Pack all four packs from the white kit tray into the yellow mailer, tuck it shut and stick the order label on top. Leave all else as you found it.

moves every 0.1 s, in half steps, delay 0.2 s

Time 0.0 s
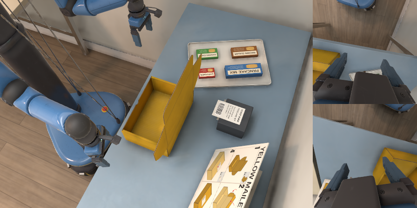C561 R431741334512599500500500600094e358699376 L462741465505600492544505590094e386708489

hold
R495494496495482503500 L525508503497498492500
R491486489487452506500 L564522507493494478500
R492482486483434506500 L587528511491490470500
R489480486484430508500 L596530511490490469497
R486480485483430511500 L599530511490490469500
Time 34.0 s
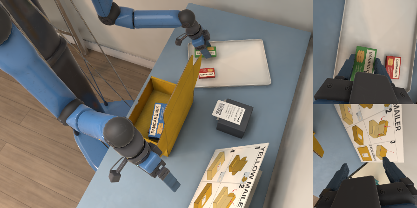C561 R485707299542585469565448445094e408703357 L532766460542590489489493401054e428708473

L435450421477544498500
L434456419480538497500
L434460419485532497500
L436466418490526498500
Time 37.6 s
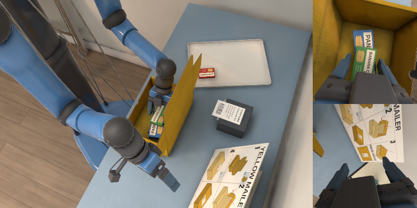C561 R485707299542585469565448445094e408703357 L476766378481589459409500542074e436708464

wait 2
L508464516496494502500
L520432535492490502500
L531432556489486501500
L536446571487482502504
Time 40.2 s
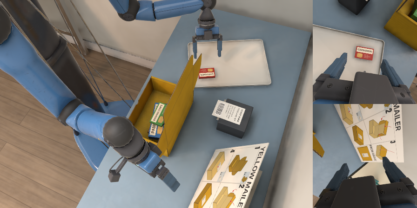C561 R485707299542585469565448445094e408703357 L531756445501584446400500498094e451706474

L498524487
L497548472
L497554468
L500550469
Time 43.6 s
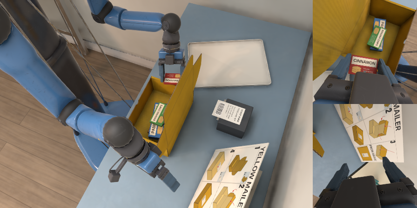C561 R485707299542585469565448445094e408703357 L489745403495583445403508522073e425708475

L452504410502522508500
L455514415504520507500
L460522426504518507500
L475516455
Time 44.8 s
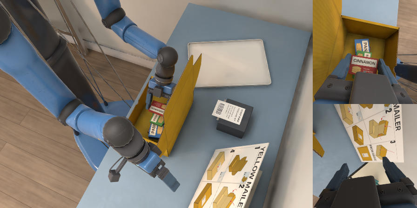C561 R485707299542585469565448445094e408703357 L476757378476584451409499542073e435708465

L501522502
hold
hold
hold
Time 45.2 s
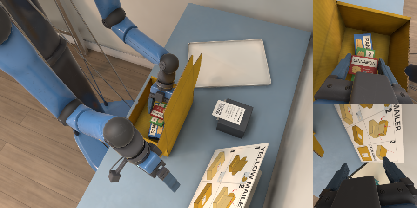C561 R485707299542585469565448445094e408703357 L476762379477584450409500543073e435708466

hold
hold
hold
hold
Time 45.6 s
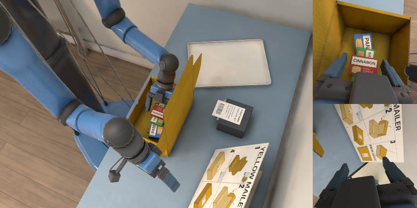C561 R485707299542585469565448445094e408703357 L476763379477584451409500542093e435708466

R500498500494488505460 L517470529499494498500
R499500498487476509460 L534442559497490495493
R498500501490482507460 L542440578497488495500
R498498501496494502460 L544450583496486497485
R500498500500500500472 L547460588497482499500
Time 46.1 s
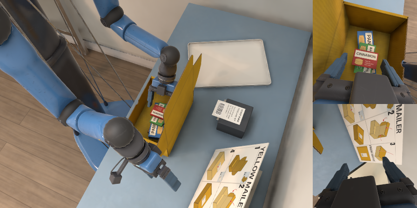C561 R485708299542585469573448455080e408703357 L481755387482584448407503538093e431708471

R500500500 L549470592498480501492
R500500500500500500500 L552482593498480505500
L555488591497482508492
L561494588496484509500
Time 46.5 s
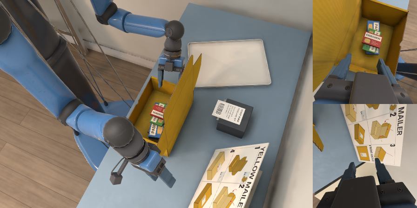C561 R485707299542585469573448456054e408703357 L492746407489582444403504524070e427708474

L569496582493488508492
L581490567492492506500
L589484551490498503492
L597474536489504501500
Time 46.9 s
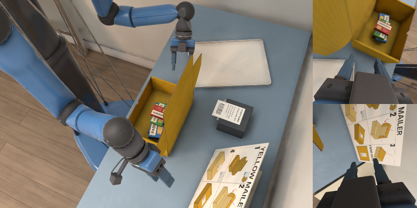C561 R485707299542585469573448456045e408703357 L506745425490579439401498514054e435708472

L599464523489508501500
L598458513490508498500
L597452509490508498500
L593446511490508498500
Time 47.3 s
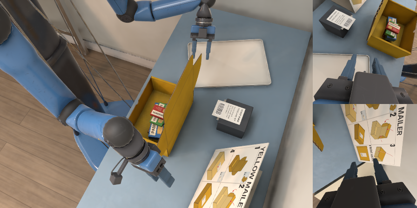C561 R485707299542585469573448456045e408703357 L524739432487574433401498517045e452705473

L590444513491508500500
L585440513490506503500
L576442513490506503500
L545464509
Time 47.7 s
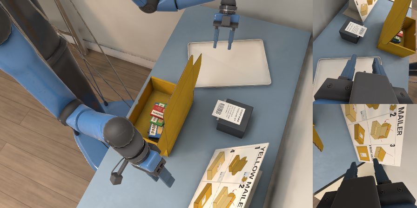C561 R485707299542585469573448456045e408703357 L545728434483568429403500523045e476695474

L513488503
L497498499500498500500
L497498499
hold
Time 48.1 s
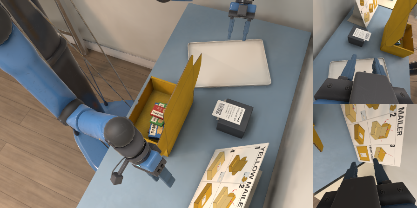C561 R485708299542585469573448456045e408703357 L556720436480565426403500526045e488686476

hold
hold
hold
L500500500
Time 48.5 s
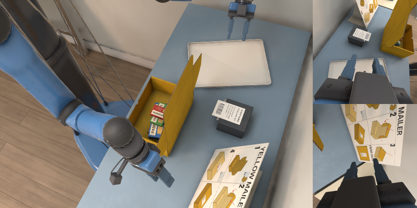C561 R485707299542585469573448456045e408703357 L556720436481565426403500525045e487686476

hold
hold
B499500499
L500500500 B491500494
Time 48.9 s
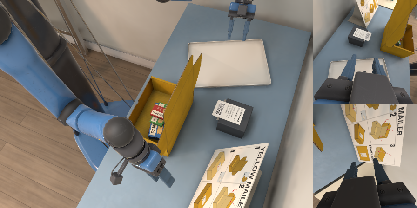C561 R485707299542585469573448456045e408703357 L556720436481565426403500525045e488686476

B477501484
B462502474
B452503467
B447503464
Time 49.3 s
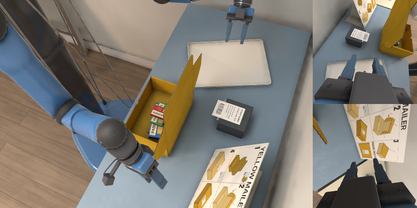C561 R473709298539586467572449452045e396703360 L550722432476565427405499530045e481686475

B448502464
B456502469
B469502478
B486501489
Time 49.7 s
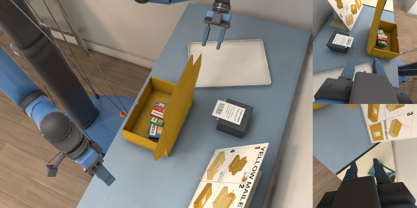C561 R434706302537585462565447446045e369703370 L525719427470565430408501540045e466686476

hold
hold
hold
hold
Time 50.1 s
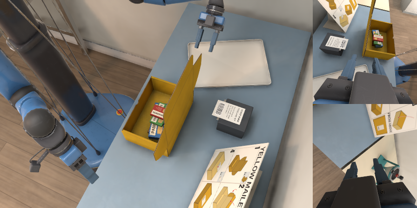C561 R431708302536585462565448444045e365703372 L525721425468565431409500541045e463686476

hold
hold
hold
hold
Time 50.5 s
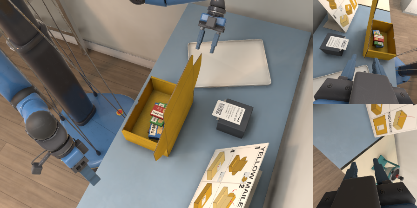C561 R430707302536585462564448444045e364703372 L523720426468565430409500541045e463686476

hold
R541506512514490499500
R574508529530480500500
R588506537536476501500
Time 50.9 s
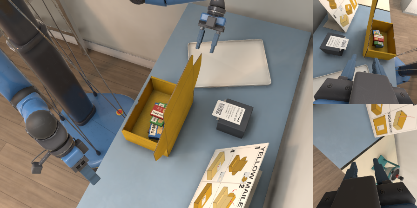C561 R432708303536586464565449444045e364703372 L524721425468565431409500541045e463686476

R590506540540476503500
R590506540541476504500
R590506540540476507500
R589506539537476512500
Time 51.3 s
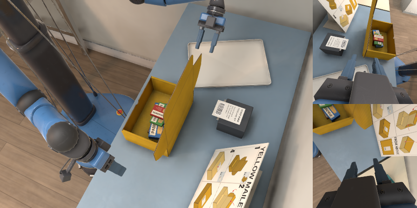C561 R451710311538592496576466445045e377696363 L524720426468565431409500541045e463686476

R586504538534478515500
R572502536528480517500
R561500535523482518500
R539498526515488514500
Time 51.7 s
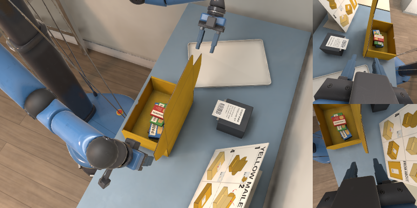C561 R471711319527593527587489452045e393681353 L524720425468565431409500541045e463686476

R516496511506496505500
hold
hold
hold
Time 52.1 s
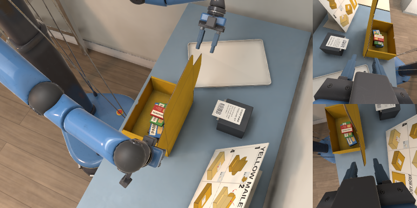C561 R478711323517591537591500458045e404667349 L524720426468564431409500541045e463686476

hold
R498500501
hold
hold
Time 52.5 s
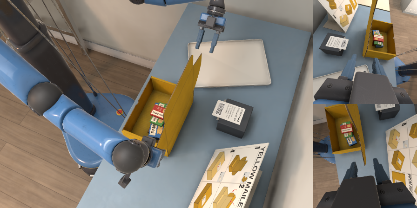C561 R477711323517591537591500458045e404668349 L524720425468565431409500541045e463686476

hold
R498504501 L496500498
R500522510 L487512482
R504542519500498500494 L476526465500500500494
R507548522 L474532462
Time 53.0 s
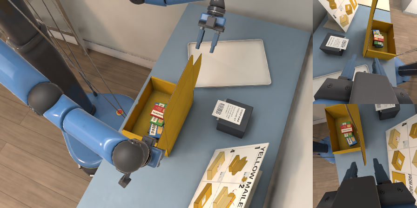C561 R477712323517591537591500458045e403669350 L524721425468565430409500541045e462687475

R507546520500500500489 L480532463499500498488
R506544518 L484532465
R508540517500500500464 L483530468500500500462
R506524511 L490518480
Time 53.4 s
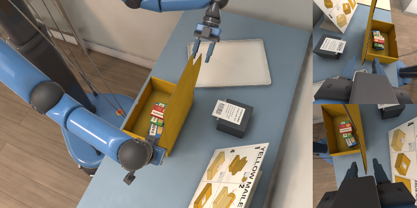C561 R479723328517591537591500459034e403671353 L519728416468564430409500542033e458690472

R501508504 L497508492
R500502503
R500504503 L496502498
L496504498
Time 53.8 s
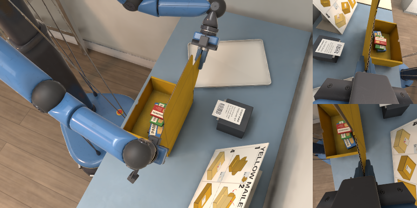C561 R480727330517591538591500459007e404671353 L517731413468564430409500541007e458690471

R502506503498502501500 L496504495
R500506503500506503500 L495504496500494500500
R496506505500514503500 L490504497500488500500
R492506509500522500500 L487504500500480500500
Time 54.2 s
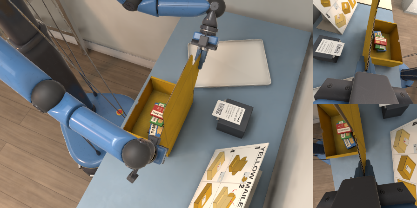C561 R480727330518591537591500458007e403672353 L517731413469564430409500540007e456691472

R490506510500528500500 L484504499500474500500
R488506514501536502500 L480504500498466501500
R486506515501542502500 L477504500500460503500
R488506517500544503500 L478504497498456501500
